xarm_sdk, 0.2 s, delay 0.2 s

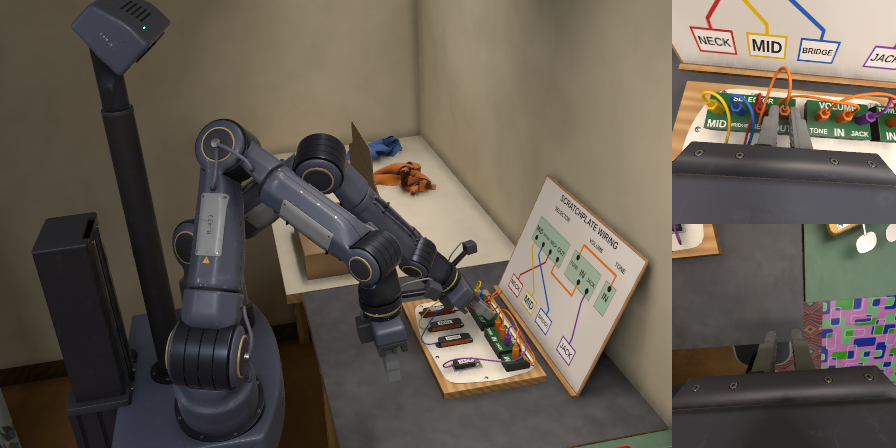R 359 -220 199, 8 0 -100, 0 -100 0, 18. L 644 97 64, 68 0 -73, 0 -100 0, 12. Base. Camera 160 -1200 975, 11 89 -44, 98 -17 -8
right.set_servo_cartesian([359.4, -220.2, 198.9, -179.9, -4.8, 0.3])
right.set_gripper_position(142)
left.set_servo_cartesian([644.4, 97.0, 63.9, 179.8, -43.1, 0.2])
left.set_gripper_position(96)
base.move(0.0, 0.0, 0.0)

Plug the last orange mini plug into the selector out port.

right.set_servo_cartesian([359.8, -220.4, 198.8, -180.0, -4.7, 0.3])
left.set_servo_cartesian([644.0, 97.5, 59.7, 179.9, -42.9, 0.1])
left.set_gripper_position(0)
base.move(0.0, -0.2, 0.0)
